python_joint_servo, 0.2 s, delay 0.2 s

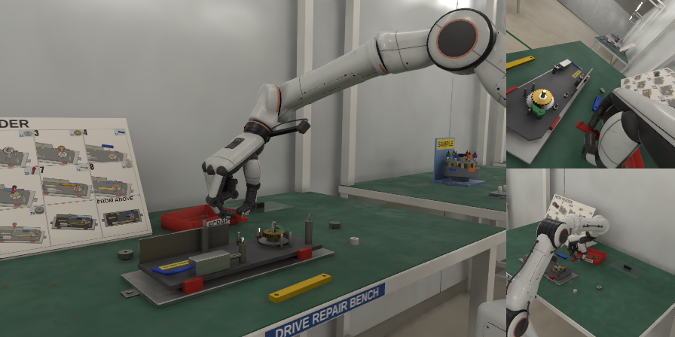R joints -32 41 68 17 80 -114, 558 473 45, -1 1 -100, -32 95 1, 0, tips 24 51 155, 26 80 157, 9 62 91, -14 59 81, -31 59 73. Torso joints 367. Camera -282 726 259, 94 -33 -12, -33 -94 0
arm.servo_j([-0.558, 0.712, 1.183, 0.301, 1.394, -1.992])
arm.gripper.move(0.000)
arm.move_thumb(0.024, 0.051, 0.155)
arm.move_index(0.026, 0.080, 0.157)
arm.move_middle(0.009, 0.062, 0.091)
arm.move_ring(-0.014, 0.059, 0.081)
arm.move_little(-0.031, 0.059, 0.073)
torso.move(0.367)

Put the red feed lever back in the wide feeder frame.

arm.servo_j([-0.585, 0.515, 1.380, 0.306, 1.376, -1.964])
arm.move_thumb(0.026, 0.063, 0.149)
arm.move_index(0.027, 0.069, 0.151)
arm.move_middle(0.009, 0.064, 0.089)
arm.move_ring(-0.014, 0.062, 0.079)
arm.move_little(-0.030, 0.059, 0.072)
